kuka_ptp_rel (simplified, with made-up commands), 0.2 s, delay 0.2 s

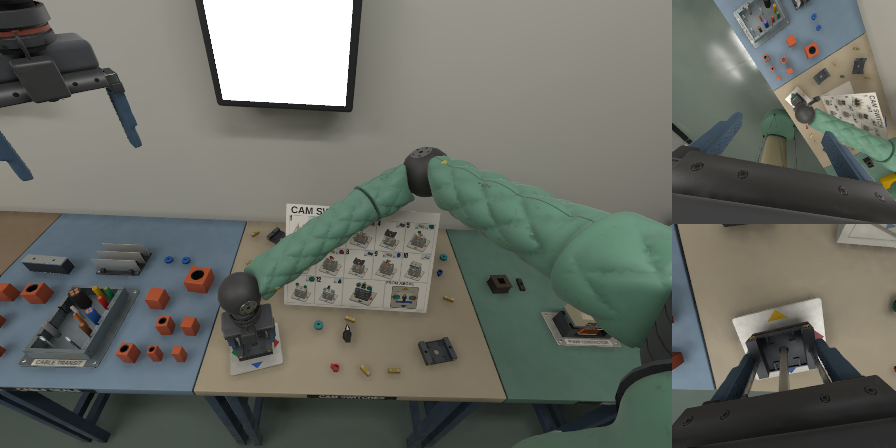R joints 73 31 -103 107 -111 74 -69, 650 -20 924, -1 0 -100, -50 -87 0, 83. L joints 111 36 -90 102 -71 98 -113, 735 92 1467, 0 0 -100, 0 -100 0, 110. Torso joints 885. Base. Camera 274 112 1681, 49 -54 -69, -70 -71 5

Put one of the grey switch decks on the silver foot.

R: GRIP(78.2)
L: PTP_REL {A1 -0.02, A2 -0.02, A3 -0.01, A4 -0.06, A5 -0.01, A6 0.00, A7 -0.04}
